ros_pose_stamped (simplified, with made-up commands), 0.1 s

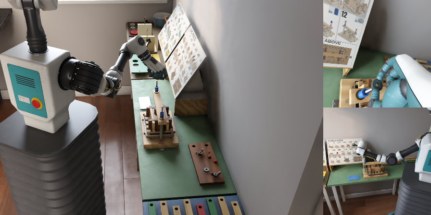R 592 -208 250, 7 -1 -100, -1 -100 1, 9, tips 18 30 107, 18 63 108, 6 45 63, -10 42 56, -22 42 51. Base. Camera -898 -841 1195, 76 31 -57, 40 -92 3
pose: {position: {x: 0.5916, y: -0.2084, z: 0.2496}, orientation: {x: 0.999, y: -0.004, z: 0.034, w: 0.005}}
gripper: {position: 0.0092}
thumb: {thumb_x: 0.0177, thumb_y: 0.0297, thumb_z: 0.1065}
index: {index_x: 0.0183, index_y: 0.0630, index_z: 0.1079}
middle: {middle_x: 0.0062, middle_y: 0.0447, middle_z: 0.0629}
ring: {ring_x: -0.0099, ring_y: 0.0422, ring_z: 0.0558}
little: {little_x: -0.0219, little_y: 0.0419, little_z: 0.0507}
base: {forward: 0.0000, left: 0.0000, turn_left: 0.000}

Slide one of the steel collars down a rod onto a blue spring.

pose: {position: {x: 0.5943, y: -0.2048, z: 0.2476}, orientation: {x: 0.999, y: -0.003, z: 0.037, w: 0.003}}
gripper: {position: 0.0000}
thumb: {thumb_x: 0.0183, thumb_y: 0.0331, thumb_z: 0.1049}
index: {index_x: 0.0188, index_y: 0.0578, index_z: 0.1061}
middle: {middle_x: 0.0062, middle_y: 0.0448, middle_z: 0.0629}
ring: {ring_x: -0.0104, ring_y: 0.0417, ring_z: 0.0565}
little: {little_x: -0.0216, little_y: 0.0419, little_z: 0.0505}
